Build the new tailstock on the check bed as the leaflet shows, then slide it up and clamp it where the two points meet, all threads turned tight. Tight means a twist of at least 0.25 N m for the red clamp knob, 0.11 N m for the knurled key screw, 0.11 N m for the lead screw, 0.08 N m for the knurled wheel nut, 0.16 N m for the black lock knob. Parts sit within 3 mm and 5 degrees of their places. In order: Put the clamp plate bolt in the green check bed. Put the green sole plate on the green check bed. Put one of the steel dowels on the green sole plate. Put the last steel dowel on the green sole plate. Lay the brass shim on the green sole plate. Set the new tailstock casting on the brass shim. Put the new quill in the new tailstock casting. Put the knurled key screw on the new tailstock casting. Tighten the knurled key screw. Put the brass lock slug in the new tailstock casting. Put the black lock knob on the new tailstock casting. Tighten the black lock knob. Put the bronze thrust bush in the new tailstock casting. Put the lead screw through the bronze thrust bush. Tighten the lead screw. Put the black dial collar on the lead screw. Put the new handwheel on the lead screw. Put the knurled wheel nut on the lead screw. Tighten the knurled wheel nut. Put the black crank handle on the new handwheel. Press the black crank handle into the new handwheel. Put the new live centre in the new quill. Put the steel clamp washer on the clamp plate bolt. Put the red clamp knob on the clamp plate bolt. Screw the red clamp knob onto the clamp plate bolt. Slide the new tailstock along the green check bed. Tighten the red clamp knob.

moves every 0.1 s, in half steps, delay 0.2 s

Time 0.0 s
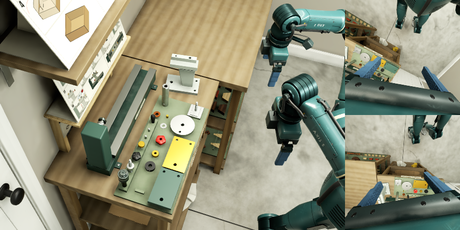C553 R586738478500600499498499400110e654708497 L576723399500600501499501400110e613696340

hold
R500496500 L500496500
R500484500e500484500 L500484500e500484500
R500470500e500468500 L500470500e499468498
R500460500e500460500 L500460500e500460500
R500450500e498456496 L500450500e501460506
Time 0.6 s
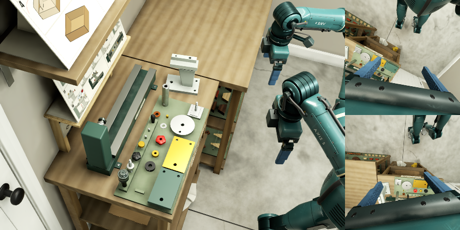C553 R586736478500600499498499400110e654707497 L576720399500600500499500400110e613695341

R500450500e498456496 L500450500e501460506
R500458500e500460500 L500458500e499460503
R500462500e500460500 L500462500e499460498
R500462500e501460502 L500462500e499460498
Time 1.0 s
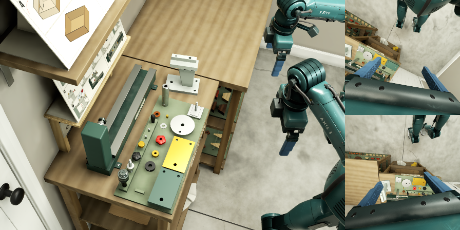C553 R586725478500600499498499400110e654698496 L576710399500600501499501400110e613686341

R500460500e500460500 L500460500e500460500
R500460500e500460500 L500460500e500460500
R500460500e500460500 L500460500e500460500
R500462500e501460502 L500462500e500460500
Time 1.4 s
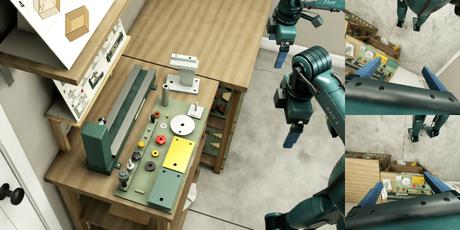C553 R586716478500600499498499400110e654689497 L576701399500600501499501400110e613677341

R500468500e502464504 L500466500e500460496
R500478500e502470505 L500476500e501462493
hold
hold
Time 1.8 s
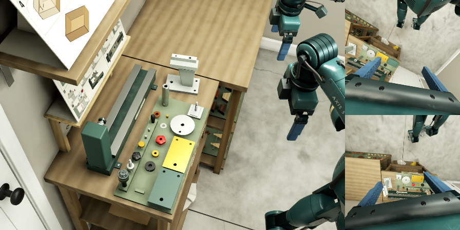C553 R586709478500600499498499400110e654680497 L576693399500600501499501400110e613668341

hold
hold
R500498500
hold
B503497500
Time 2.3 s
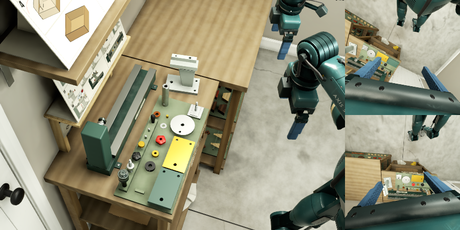C553 R586708478500600499498499400110e654678497 L576692399500600501499501400110e613666340

B507493501
B511488501
B515483502
B520478502
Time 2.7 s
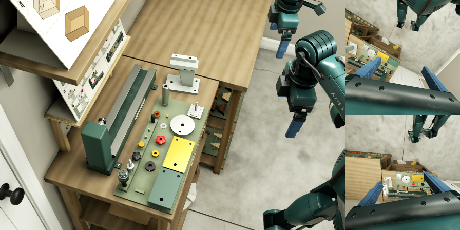C553 R584708480500600499498499400110e653678499 L574692401500600501499501400110e612666342

B523475502
B526472502
B528469503
B531467504
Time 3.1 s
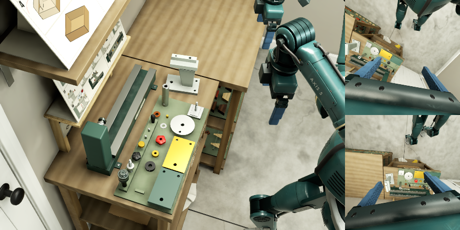C553 R574708490500600499499499400110e644678508 L565692411500600501500501400110e604666351

B532465504
B533464503
B533464503
B533464503
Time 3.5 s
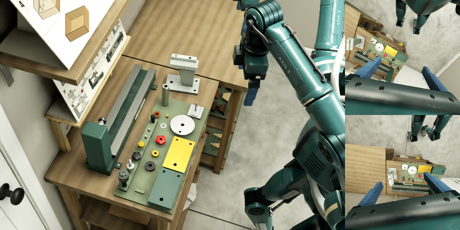C553 R559708504500600499500499400110e630678522 L551692425500600501501501400110e591666365

B532465503
B531467503
B528470503
B525473503
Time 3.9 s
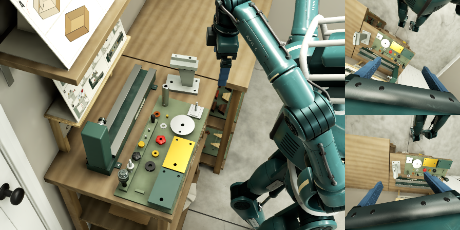C553 R544708519500600499501499400110e614678538 L536692440500600500502500400110e577666380

B522476503
B519479502
B515483501
B511488501
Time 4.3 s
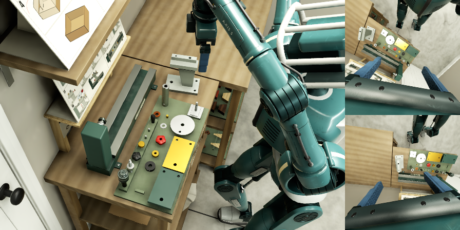C553 R532708530500600499502499400110e601678550 L525692451500600500502500400110e565666392

B507493501
hold
hold
hold
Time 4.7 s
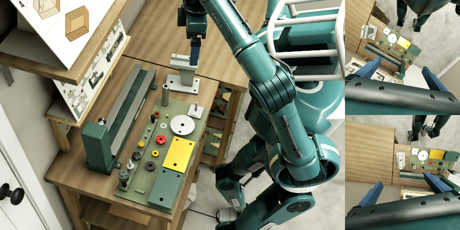C553 R527708535500600499502499400110e595678556 L520692455500600500503500400110e560666398

hold
hold
R508534483500500500460
R517568468500500500460
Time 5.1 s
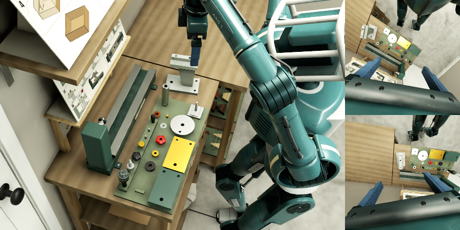C553 R527708534500600499502499400110e595678556 L520692455500600501503501400110e560666398

R521580464500500500460
R519578463500500500460
R519576463500500500460e506514513
R518572466500500500460e504510509
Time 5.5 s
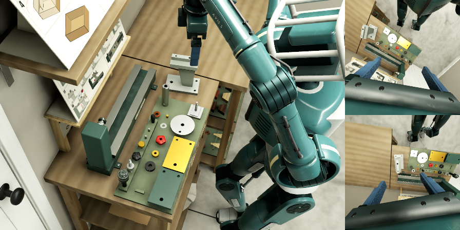C553 R531722528500600500502500400087e597682559 L520692455500600501503501400110e560666398

R512544477498500501460e501508506
R503514492497500499466
R500500500
R500498500500500500500
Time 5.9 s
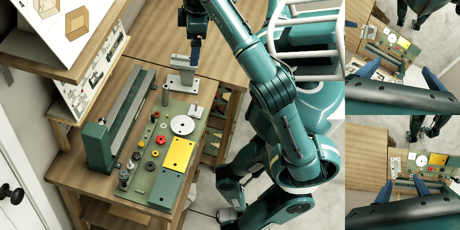C553 R534734522500600500502500400051e598684561 L520692455500600501503501400110e560666398

hold
hold
R499500498498500501500
R498502495494504501500
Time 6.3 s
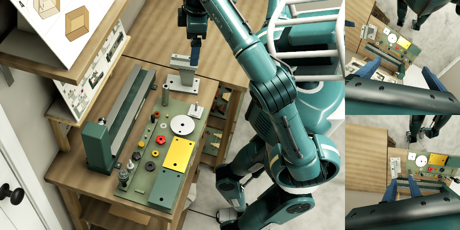C553 R534734522500600499502499400030e598684561 L520692455500600501503501400110e560666398

R496506486487508501500
R494508476482512504500e505508506
R491506469476518504500e510510507
R489504461469522503500e507516510
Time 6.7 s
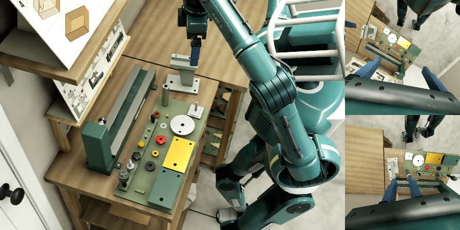C553 R533735519499600492498492400030e598685563 L520692455500600501503501400110e560666398

R486502454461526502500e507522515
R482498449455532503500e508526518
R477492444449536499500e507530521
R473482440441540496500e505534522
